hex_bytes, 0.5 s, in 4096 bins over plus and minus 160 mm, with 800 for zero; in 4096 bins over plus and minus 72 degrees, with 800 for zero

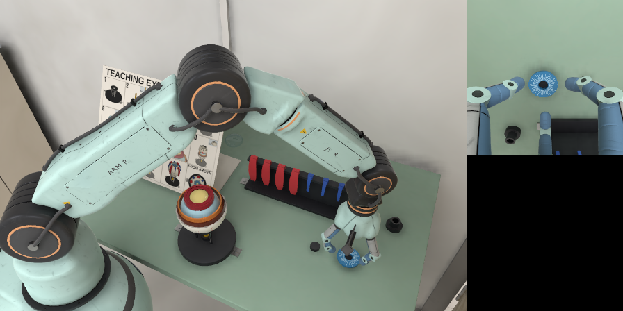R 223 786 492, -1 100 -1, -54 0 84, 64, tips 0 -41 147, 34 20 146, -34 20 146. Base. Camera 1646, -4 70 72, 100 6 0

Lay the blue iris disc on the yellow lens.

7E37FF8718008008008C8800800800800800800800800800800800800
